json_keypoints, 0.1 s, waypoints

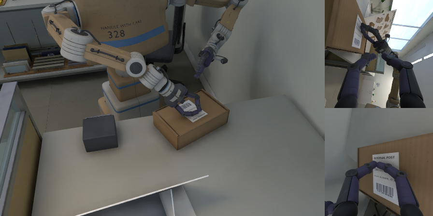R 536 83 89, 35 62 -70, 9 -76 -64, 0, tips 0 -12 145, 0 1 142. L 416 157 172, 59 -80 -8, 17 2 98, 12, tips 0 15 146, 0 -14 147. Base. Camera 1188 -383 832, -66 33 -67, 46 89 -2
{"right": {"points": [493.9, 8.5, 172.9, 535.1, 91.1, 95.5, 536.9, 75.8, 82.7], "thumb": [0.0, -12.0, 145.2], "index": [0.0, 1.2, 142.1]}, "left": {"points": [344.7, 253.6, 182.2, 418.4, 157.7, 187.9, 412.9, 156.9, 156.3], "thumb": [0.0, 14.7, 146.2], "index": [0.0, -14.0, 146.7]}, "base": [0.0, 0.0, 0.000]}

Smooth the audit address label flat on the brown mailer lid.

{"right": {"points": [508.8, 8.9, 167.9, 550.2, 92.7, 91.8, 552.3, 75.3, 77.2], "thumb": [0.0, -10.8, 144.6], "index": [0.0, 8.8, 145.2]}, "left": {"points": [345.1, 253.9, 182.0, 418.4, 157.7, 187.5, 412.9, 156.9, 156.5], "thumb": [0.0, 14.8, 146.2], "index": [0.0, -13.6, 146.9]}, "base": [0.0, -0.1, 0.000]}
